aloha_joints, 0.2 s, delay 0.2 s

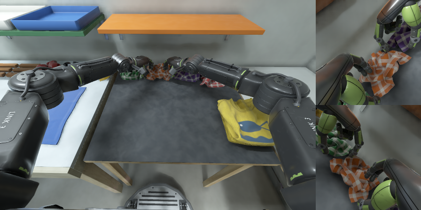R joints 86 22 -97 61 70 -21 22, 724 -51 54, 35 20 -91, 78 48 41, 47, tips 15 15 125, 23 77 125, 6 77 125, -10 40 66, -22 40 59. L joints 88 23 -102 59 83 -18 12, 729 72 53, 35 -19 -92, -77 50 -40, 53, tips 15 -11 125, 24 -78 125, 6 -79 125, -10 -40 66, -21 -39 60. Torso joints 324. Base. Camera 103 1 470, 66 1 -75, 2 -100 0
[1.544, 0.402, -1.783, 1.032, 1.443, -0.312, 0.214, 0.55, 0.015, -0.011, 0.125, 0.024, -0.078, 0.125, 0.006, -0.079, 0.125, -0.010, -0.040, 0.066, -0.021, -0.039, 0.060, 1.501, 0.383, -1.693, 1.062, 1.228, -0.370, 0.388, 0.49, 0.015, 0.015, 0.125, 0.023, 0.077, 0.125, 0.006, 0.077, 0.125, -0.010, 0.040, 0.066, -0.022, 0.040, 0.059, 0.324, 0.000, 0.000, 0.000]

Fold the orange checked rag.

[1.519, 0.335, -1.756, 0.924, 1.485, -0.306, 0.176, 0.49, 0.015, -0.017, 0.124, 0.024, -0.075, 0.125, 0.006, -0.076, 0.125, -0.011, -0.040, 0.066, -0.022, -0.039, 0.060, 1.487, 0.311, -1.679, 0.948, 1.268, -0.354, 0.356, 0.46, 0.015, 0.018, 0.125, 0.023, 0.076, 0.125, 0.006, 0.076, 0.125, -0.010, 0.040, 0.066, -0.022, 0.040, 0.060, 0.324, 0.000, 0.000, 0.000]
